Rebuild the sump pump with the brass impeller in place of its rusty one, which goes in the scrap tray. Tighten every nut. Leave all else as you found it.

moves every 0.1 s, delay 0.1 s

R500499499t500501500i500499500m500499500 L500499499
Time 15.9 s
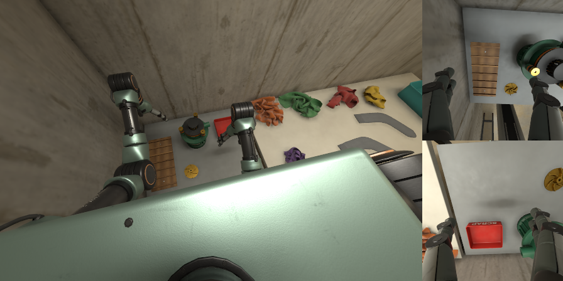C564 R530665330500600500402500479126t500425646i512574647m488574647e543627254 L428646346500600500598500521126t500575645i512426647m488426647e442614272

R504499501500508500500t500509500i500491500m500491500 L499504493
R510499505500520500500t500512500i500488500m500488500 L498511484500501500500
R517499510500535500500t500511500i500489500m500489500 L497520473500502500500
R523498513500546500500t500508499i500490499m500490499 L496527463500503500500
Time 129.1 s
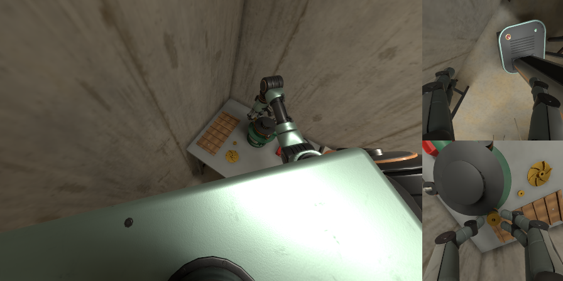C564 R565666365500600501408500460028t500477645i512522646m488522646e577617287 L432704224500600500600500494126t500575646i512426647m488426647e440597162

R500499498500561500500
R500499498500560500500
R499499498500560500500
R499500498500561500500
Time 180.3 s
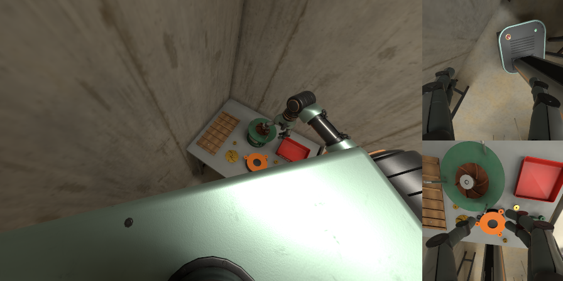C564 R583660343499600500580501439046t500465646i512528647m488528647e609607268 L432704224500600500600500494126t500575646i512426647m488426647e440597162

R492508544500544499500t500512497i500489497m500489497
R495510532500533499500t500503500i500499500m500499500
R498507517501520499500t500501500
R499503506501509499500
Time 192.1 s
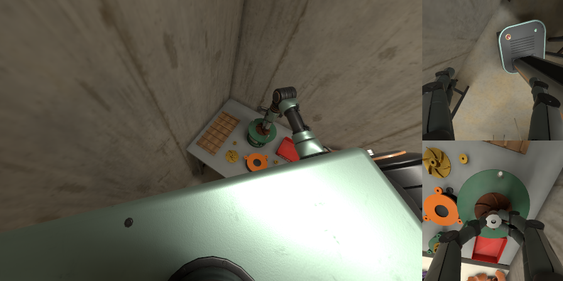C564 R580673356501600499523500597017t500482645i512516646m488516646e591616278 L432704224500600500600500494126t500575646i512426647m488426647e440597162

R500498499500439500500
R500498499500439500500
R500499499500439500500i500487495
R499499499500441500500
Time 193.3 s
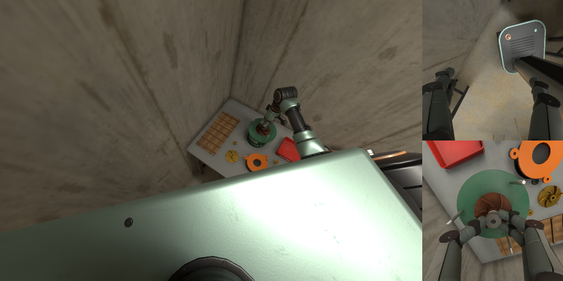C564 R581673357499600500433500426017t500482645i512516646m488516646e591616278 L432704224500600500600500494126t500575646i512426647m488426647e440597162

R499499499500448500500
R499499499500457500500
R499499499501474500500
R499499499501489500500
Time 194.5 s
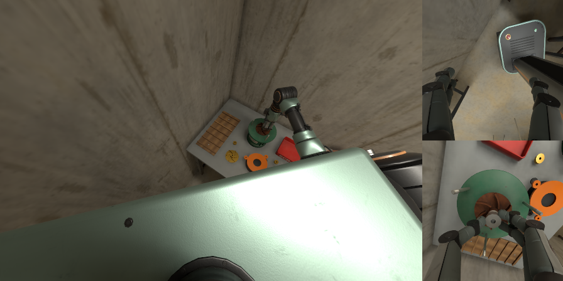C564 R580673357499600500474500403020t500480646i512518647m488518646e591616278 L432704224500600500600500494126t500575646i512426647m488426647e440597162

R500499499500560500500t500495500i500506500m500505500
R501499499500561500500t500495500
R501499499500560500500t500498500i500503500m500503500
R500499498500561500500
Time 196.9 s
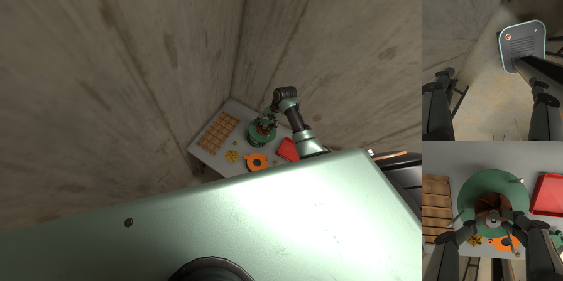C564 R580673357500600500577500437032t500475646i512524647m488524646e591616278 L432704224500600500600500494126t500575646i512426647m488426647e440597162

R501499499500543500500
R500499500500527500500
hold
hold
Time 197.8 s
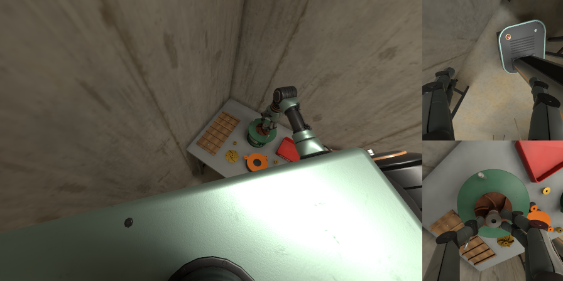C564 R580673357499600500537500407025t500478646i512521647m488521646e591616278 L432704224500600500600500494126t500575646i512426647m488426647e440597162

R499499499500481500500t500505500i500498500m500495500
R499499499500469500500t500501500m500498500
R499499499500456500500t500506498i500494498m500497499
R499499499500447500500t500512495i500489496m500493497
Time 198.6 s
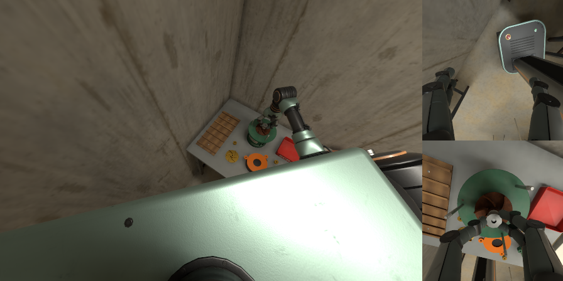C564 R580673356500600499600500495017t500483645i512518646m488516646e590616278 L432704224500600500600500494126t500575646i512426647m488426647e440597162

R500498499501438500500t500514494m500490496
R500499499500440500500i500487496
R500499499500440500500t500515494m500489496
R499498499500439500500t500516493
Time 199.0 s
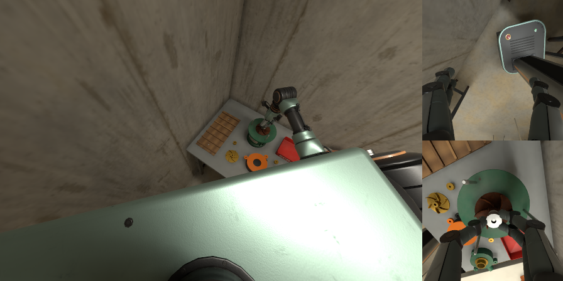C564 R580673356500600500577500564017t500483645i512518646m488516646e591616278 L432704224500600500600500494126t500575646i512426647m488426647e440597162

R499498499500440500500t500517493i500486495m500488496
R499499499500439500500
R499498499500440500500
R499498499500440500500
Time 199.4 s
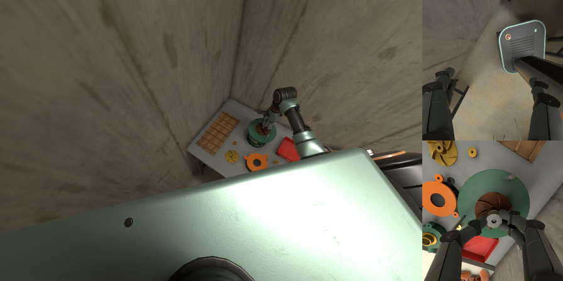C564 R580673356501600500492500600016t500483645i512518647m488516646e591616277 L432704224500600500600500494126t500575646i512426647m488426647e440597162

R499499500499441500500
R499499500499441500500
R499498499500439500500
R499499499500440500500
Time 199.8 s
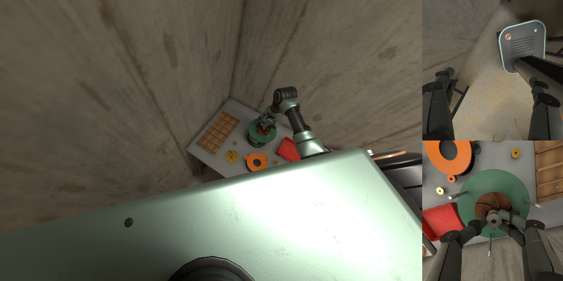C564 R581673356501600500420500560016t500483645i512517647m488516646e591616277 L432704224500600500600500494126t500575646i512426647m488426647e440597162

R499499499500440500500
R498498499500440500500
R498499499500440500500
R498499499499440500500
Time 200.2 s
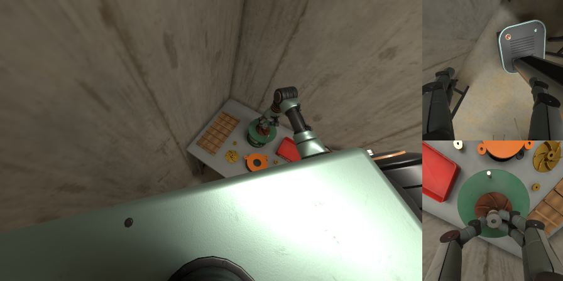C564 R581673357500600501402500480016t500483645i512517647m488516646e591616277 L432704224500600500600500494126t500575646i512426647m488426647e440597162

R499498499500440500500
R499499499500441500500
R499499498500442500500
R499498498500448499500
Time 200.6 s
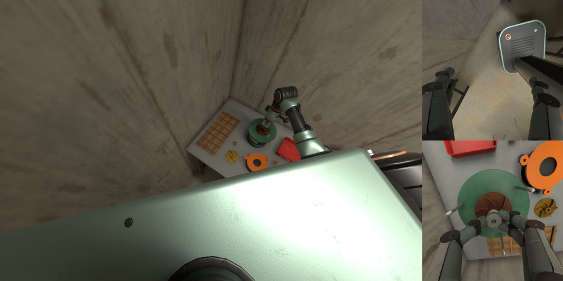C564 R580673357499600500449500414016t500483645i512517647m488516646e591616278 L432704224500600500600500494126t500575646i512426647m488426647e440597162

R499499498500457500500
R499499498500474500500
R500499499500489500500
hold
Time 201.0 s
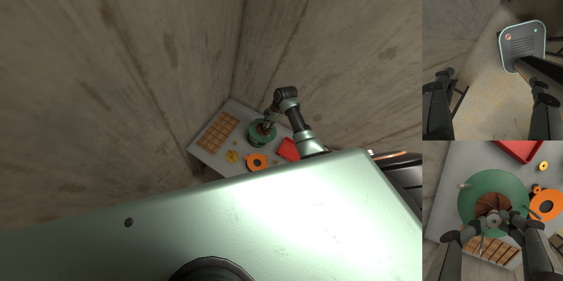C564 R580673357499600500498500400016t500483645i512517647m488516646e591616278 L432704224500600500600500494126t500575646i512426647m488426647e440597162

hold
R500499499500503500500t500514494i500488496m500490496
R500499499500507500500t500506498i500495499m500496499
R500499498500518500500t500499500i500501500m500501500
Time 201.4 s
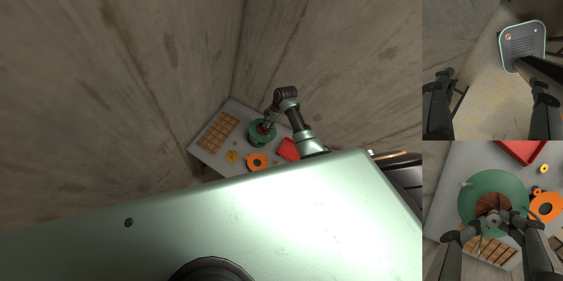C564 R580673357499600500496500400016t500483645i512517647m488516646e591616278 L432704224500600500600500494126t500575646i512426647m488426647e440597162

R500499498500530500500t500498500i500502500m500502500
R501499499500544500500t500497500i500503500m500503500
R501499499500554500500t500497500i500504500m500504500
R501499499500559500500t500495500i500505500m500506500
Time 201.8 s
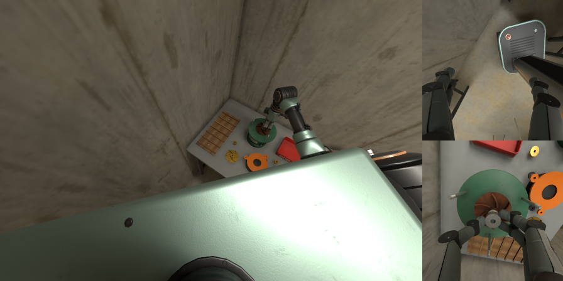C564 R580673357499600500459500409022t500479646i512519647m488518646e591616278 L432704224500600500600500494126t500575646i512426647m488426647e440597162

R500499498500561499500
R500499498500561499500
R499499498500560500500i500501500
R500499499501560500500
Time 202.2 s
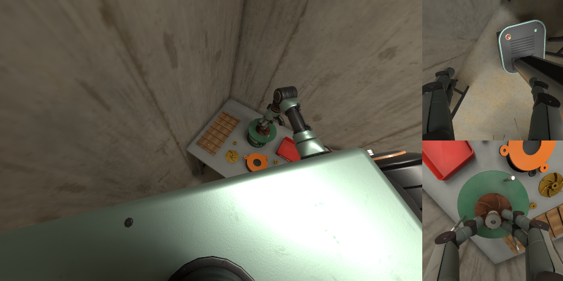C564 R581673356500600500402500480032t500475646i512524647m488523646e591616278 L432704224500600500600500494126t500575646i512426647m488426647e440597162

R500499499500560500500
R499499499500561500500
R499499499500560500500
R499499499500560500500
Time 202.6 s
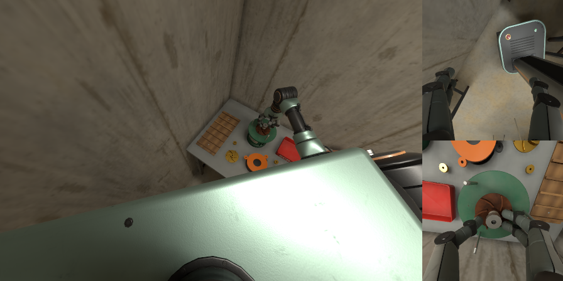C564 R581673356500600500420500560032t500475646i512524647m488524646e591616278 L432704224500600500600500494126t500575646i512426647m488426647e440597162

R499499499500561500500
R499499499500561500500
R499499499500561500500
R498499499500560500500
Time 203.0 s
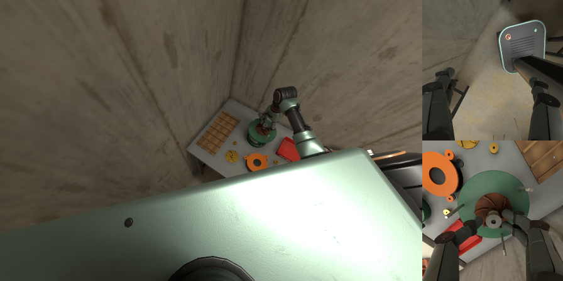C564 R580673356500600500482500598032t500475646i512524647m488524646e591616278 L432704224500600500600500494126t500575646i512426647m488426647e440597162

R498499499500561500500
R499499500500561500500
R499499500500561500500
R499499500500562499500
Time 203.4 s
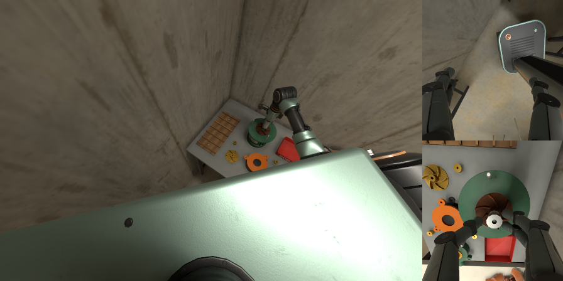C564 R580673356500600499570501572032t500475646i512524647m488524646e591616278 L432704224500600500600500494126t500575646i512426647m488426647e440597162

R499499500500560499500
R500499500500560500500
R500499500500560500500
R500499500500560500500
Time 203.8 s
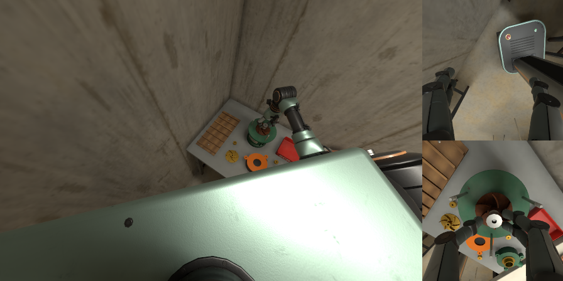C564 R580673356500600499600500505032t500475646i512524647m488524646e591616278 L432704224500600500600500494126t500575646i512426647m488426647e440597162

R500499500500560500500
R500499500500560500500
R501500500500554499500
R501499500500542499500
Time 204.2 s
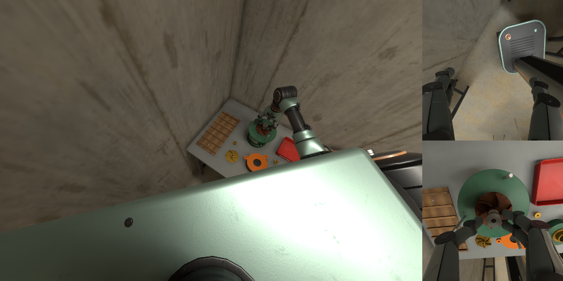C564 R580673357499600500570500429032t500475646i512524647m488524646e591616278 L432704224500600500600500494126t500575646i512426647m488426647e440597162

R500499500500526500500
R499499499500511500500
hold
hold
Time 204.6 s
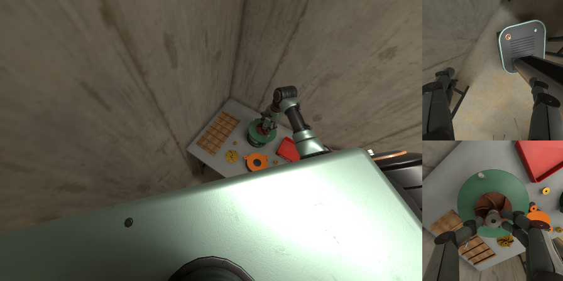C564 R580673357499600500536500407032t500475646i512524647m488524646e591616278 L432704224500600500600500494126t500575646i512426647m488426647e440597162

R500499500501498500500t500503500i500497500m500498501
R500499500501497500500t500506500i500494500m500490501
R500499499500495500500m500495500
R499499499500491500500t500506500i500494500m500494500
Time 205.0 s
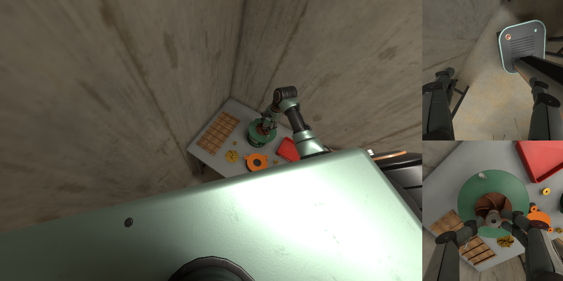C564 R580673357500600500538500407025t500478646i512521647m488519647e591616278 L432704224500600500600500494126t500575646i512426647m488426647e440597162

R499499499500481500500t500506500i500494500m500496500
R499499499500470500500t500506498i500495498m500494498
R499499499500457500500t500512495i500490496m500489496
R499499499500446500500t500513494i500489495
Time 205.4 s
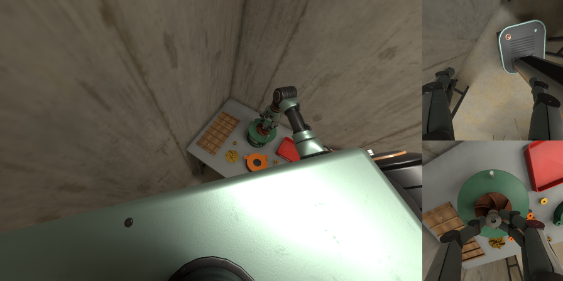C564 R580673357500600500559500419019t500481646i512518648m488516647e591616278 L432704224500600500600500494126t500575646i512426647m488426647e440597162

R499499499500441500500t500511495i500491496m500491496
R499498499500439500500
R499498499500440500500
R499498499500439500500i500491497m500491497
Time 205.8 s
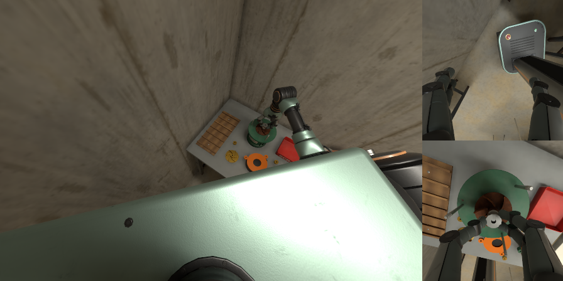C564 R580673356500600500599500485017t500482645i512518646m488516646e591616278 L432704224500600500600500494126t500575646i512426647m488426647e440597162

R499498499500439500500
R499498499500440500500t500512495i500490497m500489496
R500498499500440501500t500514494i500488496m500487495
R500498499500439501500t500515494
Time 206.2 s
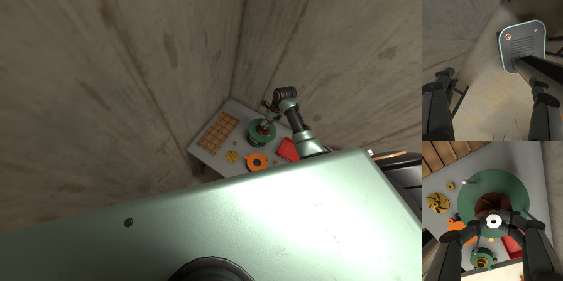C564 R580673356501600499577500564017t500483645i512518646m488516646e590616278 L432704224500600500600500494126t500575646i512426647m488426647e440597162

R499498499500440500500
R499498499500439500500t500510496i500492497m500491497
R499498499500440500500t500512495i500490497m500489496
R499498499500439500500t500514494i500489496m500488495
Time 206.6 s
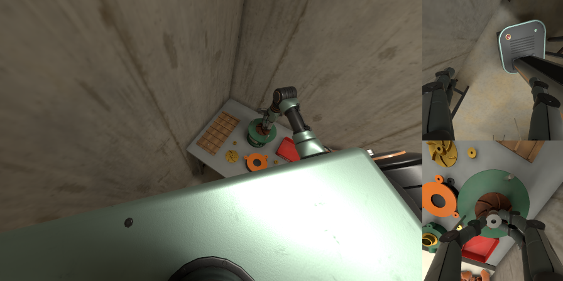C564 R580673356500600500492500600017t500482645i512517646m488516646e591616277 L432704224500600500600500494126t500575646i512426647m488426647e440597162

R499498499500440500500t500515493i500488495m500487495
R499498499500439500500
R499498499500440500500i500488496
R499498499500439500500
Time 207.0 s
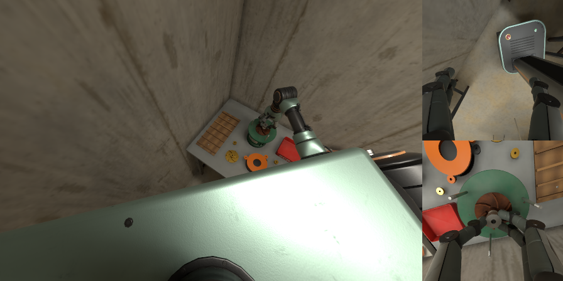C564 R581673356500600500427500569016t500482645i512517646m488515646e591616277 L432704224500600500600500494126t500575646i512426647m488426647e440597162

R499498499500440500500
R499498499500441500500
R499498499500441500500
R499498499500440500500
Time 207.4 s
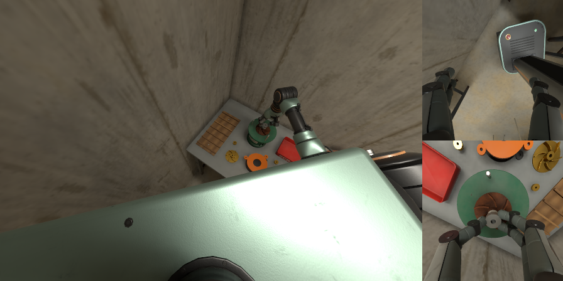C564 R581673357500600501402500481016t500482645i512517646m488515646e591616277 L432704224500600500600500494126t500575646i512426647m488426647e440597162

R499498499500439500500
R499498499500441499500
R499498499500440499500t500511496i500493498m500492497
R499498499500448500500
